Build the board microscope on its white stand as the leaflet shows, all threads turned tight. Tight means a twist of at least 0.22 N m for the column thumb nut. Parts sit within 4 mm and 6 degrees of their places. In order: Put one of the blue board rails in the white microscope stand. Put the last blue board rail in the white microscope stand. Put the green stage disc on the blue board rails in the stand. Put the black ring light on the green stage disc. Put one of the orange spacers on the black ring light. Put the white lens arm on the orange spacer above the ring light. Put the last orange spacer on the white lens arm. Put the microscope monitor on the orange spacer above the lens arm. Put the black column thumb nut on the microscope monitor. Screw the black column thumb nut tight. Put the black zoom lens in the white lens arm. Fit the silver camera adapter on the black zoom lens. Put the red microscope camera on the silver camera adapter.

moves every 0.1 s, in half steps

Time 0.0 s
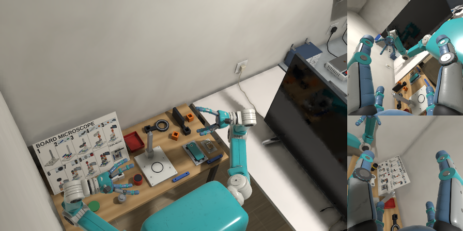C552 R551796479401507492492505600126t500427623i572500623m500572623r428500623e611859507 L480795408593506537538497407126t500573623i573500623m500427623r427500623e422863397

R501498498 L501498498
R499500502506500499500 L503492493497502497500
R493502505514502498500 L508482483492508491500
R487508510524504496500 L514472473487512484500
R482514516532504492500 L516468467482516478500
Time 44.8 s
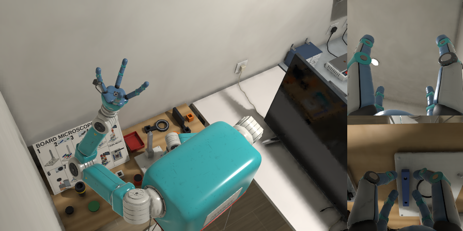C552 R526895480501600499403502524042t500473623i528500623m500528623r472500623e595852496 L475683432531405507405469501126t500573623i573500623m500427623r427500623e434802422

R500452500e499462492 L503452497e500454500
R501448498e499462494 L501448498e499452502
R501454498e499462494 L501454498e500456500
R501458498e501462496 L501458498e500460500
R501462498e501464493 L501460498e501464498
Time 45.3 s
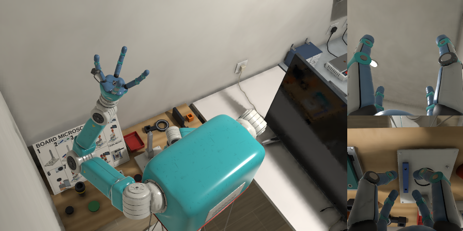C552 R526883480501600499403502524042t500473623i528500623m500528623r472500623e595841495 L475670432531405507405469501126t500573623i573500623m500427623r427500623e434790422

R501472498e502464491 L501470498e504476498
Re503480493
hold
hold
hold
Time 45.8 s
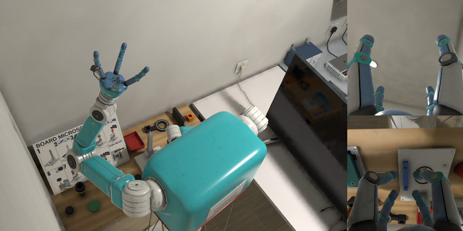C552 R526881480502600499403502524042t500473623i528500623m500528623r472500623e596837493 L475668432531405507405469501126t500573623i573500623m500427623r427500623e435787421

hold
R503494500500494500500
R504490501502486501500
R509488502502476501500
R515488504502470501500
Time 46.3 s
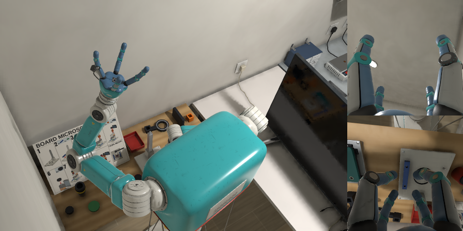C552 R528879481501600500401501511042t500473623i528500623m500528623r472500623e597836496 L475668432531405507405469501126t500573623i573500623m500427623r427500623e434786421

R522488508502466501500
R529490508500464500500
R535492510501464498500
R543492514501464498500
R550494515500464500500
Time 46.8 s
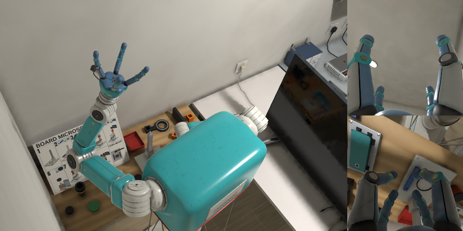C552 R537877484501600501403501477042t500473623i528500623m500528623r472500623e604831503 L475668432531405507405469501126t500573623i573500623m500427623r427500623e434786421

R554496516500466500500
R560498518500466500500
R563498517500464500500
R566500520501464498500
R571502521500464497500
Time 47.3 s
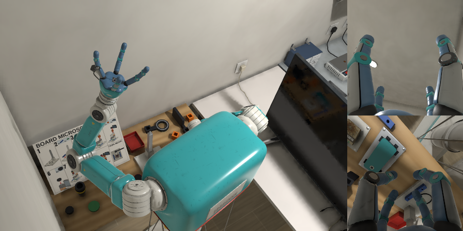C552 R554878489501600502416501446042t500473623i528500623m500528623r472500623e620822511 L475668432531405507405469501126t500573623i573500623m500427623r427500623e434786421

R573504521498464499500
R573504521498466499500
R575506522500466497500
R575510522500464500500
R573512521500464500500
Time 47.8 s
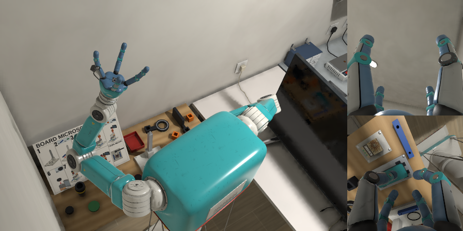C552 R574880495501600501438501421042t500473623i528500623m500528623r472500623e638806515 L475668432531405507405469501126t500573623i573500623m500427623r427500623e434786421

R572512519498464499500
R567516518498464499500
R563520517500466500500
R553524514500466500500
R541524510499468502500
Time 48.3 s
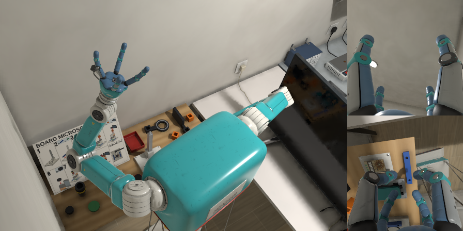C552 R591886500501600500468501405042t500473623i528500623m500528623r472500623e648793515 L475668432531405507405469501126t500573623i573500623m500427623r427500623e434786421

R525520504499476502500
R514514501500484500500
R507506498
hold
hold
R500498500
